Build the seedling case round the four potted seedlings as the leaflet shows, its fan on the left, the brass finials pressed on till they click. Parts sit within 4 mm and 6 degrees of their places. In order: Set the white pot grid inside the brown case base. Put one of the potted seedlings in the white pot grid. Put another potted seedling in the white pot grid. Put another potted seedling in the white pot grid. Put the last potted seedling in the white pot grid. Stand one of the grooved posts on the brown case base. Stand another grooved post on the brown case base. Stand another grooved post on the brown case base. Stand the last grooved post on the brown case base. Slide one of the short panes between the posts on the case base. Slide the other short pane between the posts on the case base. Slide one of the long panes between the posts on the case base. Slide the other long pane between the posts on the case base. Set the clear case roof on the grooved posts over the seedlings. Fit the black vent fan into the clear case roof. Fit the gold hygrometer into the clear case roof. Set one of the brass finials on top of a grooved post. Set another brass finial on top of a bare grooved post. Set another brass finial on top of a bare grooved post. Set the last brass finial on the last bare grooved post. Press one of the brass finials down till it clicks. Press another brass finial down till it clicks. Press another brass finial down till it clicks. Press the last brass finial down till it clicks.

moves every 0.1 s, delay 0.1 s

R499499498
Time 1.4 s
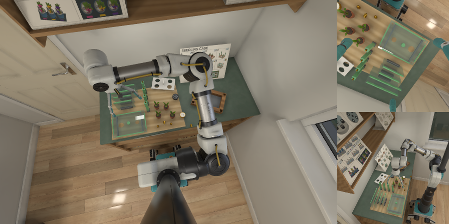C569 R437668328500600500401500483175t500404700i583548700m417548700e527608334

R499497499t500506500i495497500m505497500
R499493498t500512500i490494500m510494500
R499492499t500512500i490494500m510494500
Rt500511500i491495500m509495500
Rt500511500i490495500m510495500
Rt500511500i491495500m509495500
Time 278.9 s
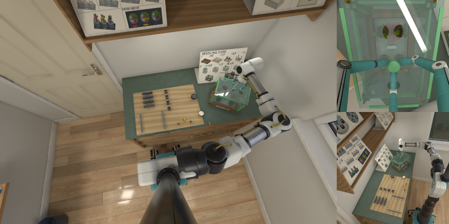C570 R631739388503600503577496563020t500485697i515510698m487509697e631663293

R499504498
R499504498
R499503498
hold
hold
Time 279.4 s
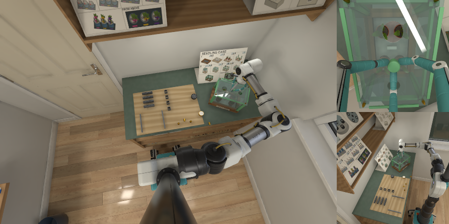C570 R631742388503600503577496563020t500485697i515510698m487509697e631663293

hold
R499499499t500512496i489492496m510493496
Rt500504499i496497499m504497499
Rt500499500i501500500m499500500
Rt500499500i501500500m499500500
Rt500498500i501501500m498501500
Rt500498500i502501500m498501500
hold
Rt500498500m498501500
Rt500496501i502500501m497501501
Rt500495502i503500501m496501501
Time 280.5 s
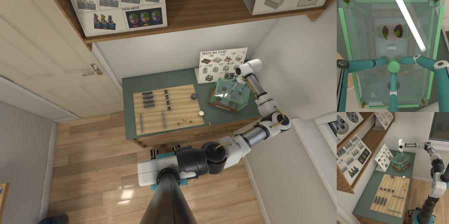C569 R631742388503600503577496563029t500481697i518512698m483511698e631664294

Rt500496502i503501501
Rt500497501m498501501
Rm498501501
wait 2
R498487498t500494500i505503500m495503500e500494501
R498475498t500488500i510506500m490505500e500493502
R498461498t500485500i513507500m487507500e500492503
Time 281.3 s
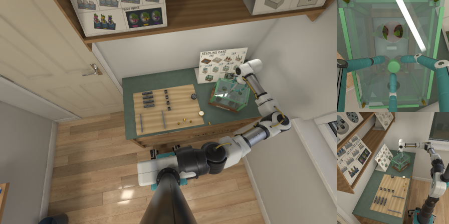C569 R631741388503600503577496563040t500474699i522513699m477514699e631663294

R497455499500499500500i510505500e499492504
R491460500
R482472500500497500500
R469484501499496500500
R458492503499493500500
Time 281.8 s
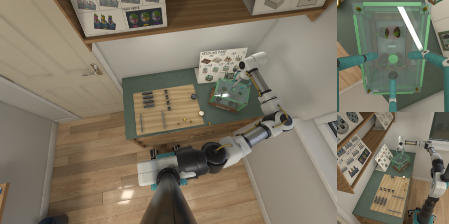C569 R629727389503600503576496564069t500459699i536520699m465520699e631660294

R446497505499491501500
R437502506499489501500
R433508506499488501500
R431514506499488501500
R433521505499488501500
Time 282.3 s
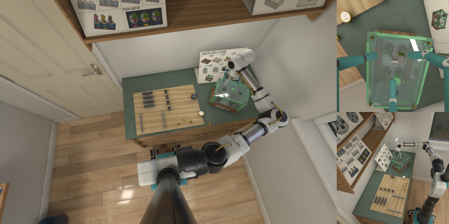C569 R606727391502600502567497574070t500459699i536520699m465520699e627663302

R435527505499488501500e483514523
R439533505500487500500
R442538505500487501500
R445543504500487501500
R448547504499488501500
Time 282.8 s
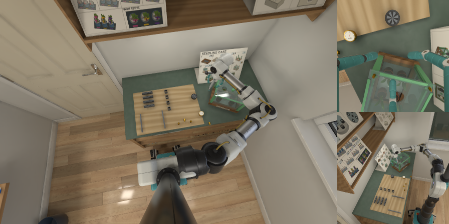C569 R583738393502600501554498584070t500459699i536520699m465520699e621668309

R450550504499488501500
R453552504500488501500
R460554503500490501500
R469555501500492500500e480522511
R481550500500495500500e484520507
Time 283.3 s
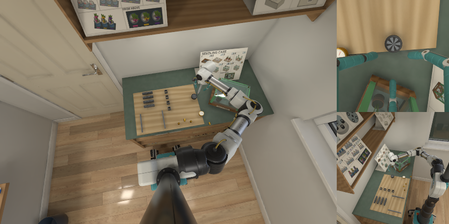C570 R563761395500600500539500592070t500459699i536520699m465520699e610680318

R490541499
R496525499
R498512498
hold
hold
